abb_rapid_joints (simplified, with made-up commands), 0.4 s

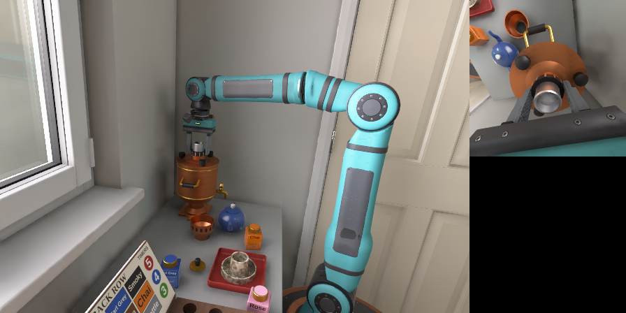R joints -7 -4 101 0 84 70, 609 64 256, 0 0 -100, 89 45 0, 56. Camera -66 806 558, 54 -79 -30, -81 -58 8
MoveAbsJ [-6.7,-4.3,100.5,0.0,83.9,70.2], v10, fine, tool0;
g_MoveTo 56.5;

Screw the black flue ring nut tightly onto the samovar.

MoveAbsJ [-6.6,-4.4,100.6,0.2,83.8,126.7], v10, fine, tool0;
g_MoveTo 46.5;
